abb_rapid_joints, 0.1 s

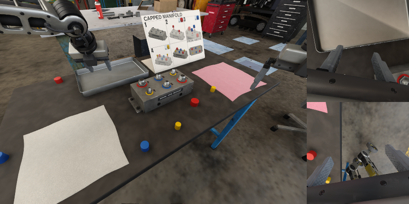R joints 104 75 -85 109 -80 106 -104, 380 -359 158, 0 0 -100, -65 -76 0, 110. L joints 121 39 -123 95 -92 63 65, 568 219 136, 46 7 -88, 17 -99 1, 62. Torso joints 387. Base. Head 0 45. Camera 121 0 382, 71 0 -71, 0 -100 0
T_ROB_R: MoveAbsJ [104.0,74.8,-85.5,108.8,-80.2,105.8,-104.3], vmax, fine, tool0;
T_ROB_R: g_MoveTo 110.0;
T_ROB_L: MoveAbsJ [121.0,38.8,-122.5,94.6,-92.4,62.9,65.2], vmax, fine, tool0;
T_ROB_L: g_MoveTo 61.7;
Set_torso [386.6];
Set_base [0.0,0.0,0.0];
Set_head [0.0,44.9];

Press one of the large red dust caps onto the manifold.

T_ROB_L: MoveAbsJ [119.1,43.1,-123.4,89.9,-93.1,61.8,59.5], vmax, fine, tool0;
